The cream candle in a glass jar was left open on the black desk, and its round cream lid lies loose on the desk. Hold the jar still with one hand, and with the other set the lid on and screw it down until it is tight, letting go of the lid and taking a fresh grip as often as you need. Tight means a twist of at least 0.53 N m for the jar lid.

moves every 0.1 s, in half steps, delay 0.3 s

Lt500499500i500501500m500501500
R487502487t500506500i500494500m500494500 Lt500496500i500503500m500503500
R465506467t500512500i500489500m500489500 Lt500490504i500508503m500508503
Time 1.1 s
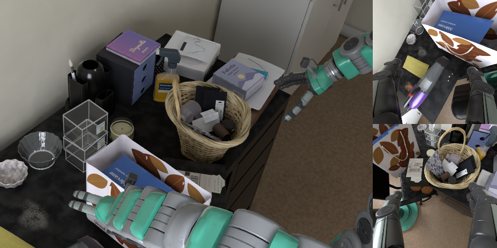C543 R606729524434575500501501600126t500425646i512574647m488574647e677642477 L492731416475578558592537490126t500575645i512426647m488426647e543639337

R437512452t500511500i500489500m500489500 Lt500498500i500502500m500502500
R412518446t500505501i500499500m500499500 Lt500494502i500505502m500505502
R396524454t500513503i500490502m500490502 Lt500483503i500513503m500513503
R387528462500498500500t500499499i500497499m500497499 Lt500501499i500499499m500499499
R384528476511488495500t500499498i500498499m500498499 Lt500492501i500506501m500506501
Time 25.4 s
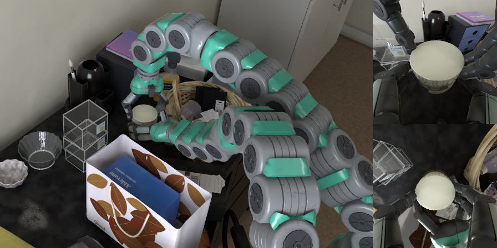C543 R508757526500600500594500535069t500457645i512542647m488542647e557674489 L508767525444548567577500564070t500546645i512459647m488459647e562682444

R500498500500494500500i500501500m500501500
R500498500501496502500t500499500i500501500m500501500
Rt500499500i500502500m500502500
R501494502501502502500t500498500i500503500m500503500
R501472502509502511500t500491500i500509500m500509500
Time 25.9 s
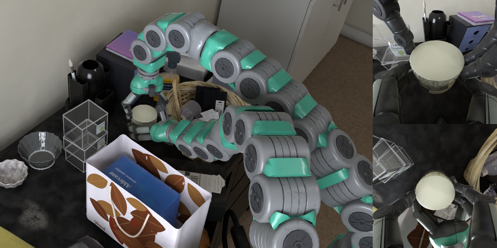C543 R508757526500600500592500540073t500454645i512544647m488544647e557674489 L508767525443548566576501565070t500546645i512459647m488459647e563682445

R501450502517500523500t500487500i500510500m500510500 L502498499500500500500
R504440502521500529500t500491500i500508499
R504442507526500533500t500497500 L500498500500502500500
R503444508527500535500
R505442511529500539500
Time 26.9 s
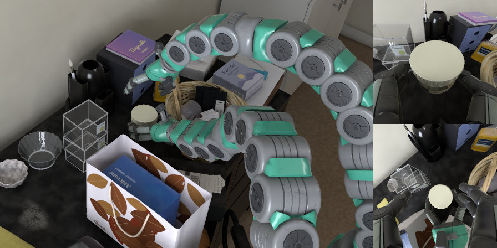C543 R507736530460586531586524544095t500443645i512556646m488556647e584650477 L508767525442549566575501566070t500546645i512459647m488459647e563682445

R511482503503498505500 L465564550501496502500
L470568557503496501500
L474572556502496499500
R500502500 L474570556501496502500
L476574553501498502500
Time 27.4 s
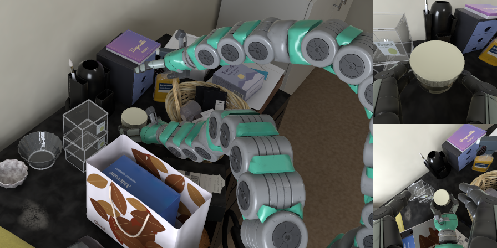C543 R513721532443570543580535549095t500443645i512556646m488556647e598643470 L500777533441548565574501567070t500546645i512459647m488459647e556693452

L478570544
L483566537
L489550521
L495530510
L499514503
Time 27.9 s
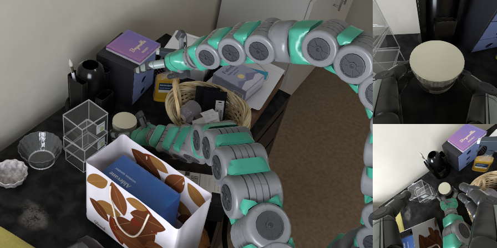C543 R513722532443570543580535549095t500443645i512556646m488556647e599643471 L493796547439549562572500570070t500546645i512459647m488459647e550715464

hold
hold
Lt500482498i500516497m500516498
Lt500499500i500501500m500500501
Lt500501500i500499500m500499500
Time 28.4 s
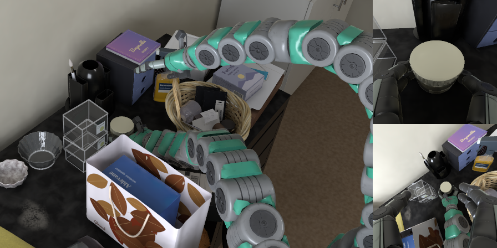C543 R513722532443570543580535549095t500443645i512556646m488556647e599643471 L491804549439548563572500569070t500546645i512459647m488459647e549723466

Lt500501500i500499500m500499500
Lt500501500i500499500m500498500
Lt500502500i500498500m500498500
Lt500508500i500490500m500489500
Lt500510500i500485499m500485499
Lt500506501i500490500m500484499
Lt500501501m500489499
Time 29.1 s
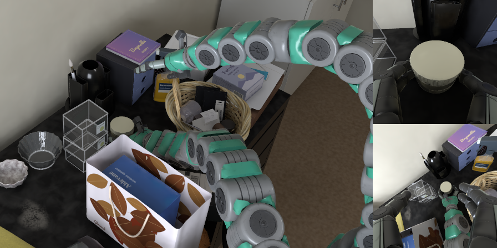C543 R513722532443570543580535549095t500443645i512556646m488556647e599643471 L492804550439548563572501569077t500550645i512456647m488456647e549723466

Lm500495499
Li500501500m500502500
L507488496m500505501
L521466485m500505501
L533440474
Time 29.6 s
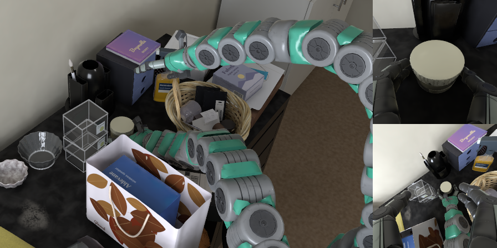C543 R513722532443570543580535549095t500443645i512556646m488556647e599643471 L492804549439548563572500569098t500557646i512444647m488439646e549724466

L542416469
L539406457
L520396445
L502404440
L493412450
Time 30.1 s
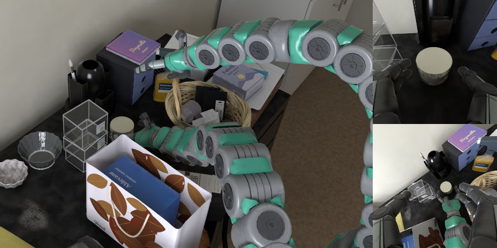C543 R513722532443570543580535549095t500443645i512556646m488556647e599643471 L498793544439547564573500569095t500557646i512445647m488444647e554711462

L491436468
L495470484
L497492495
hold
hold
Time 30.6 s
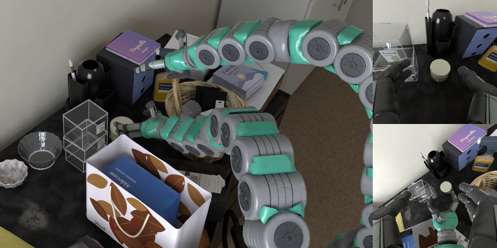C543 R513722532443570542580535549095t500443645i512556646m488556647e599643471 L500770532439547564573500569095t500557646i512445647m488445647e557688450

hold
hold
hold
hold
hold
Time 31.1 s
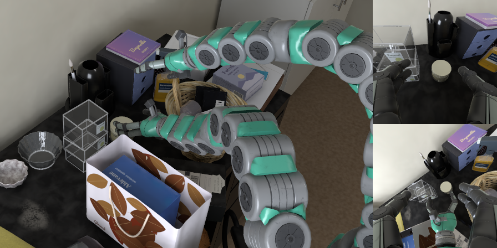C543 R513722532443570543580535549095t500443645i512556646m488556647e599643471 L500769531439548563572500569095t500557646i512445647m488445647e557687449

hold
hold
hold
hold
hold
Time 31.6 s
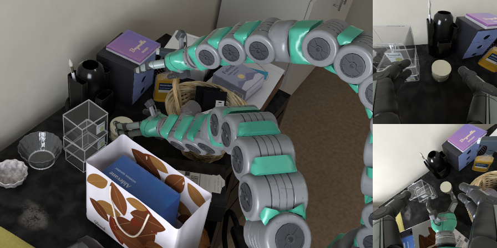C543 R513722532443570543580535549095t500443645i512556646m488556647e599643471 L500769531439548563572500569095t500557646i512445647m488445647e557687449

done
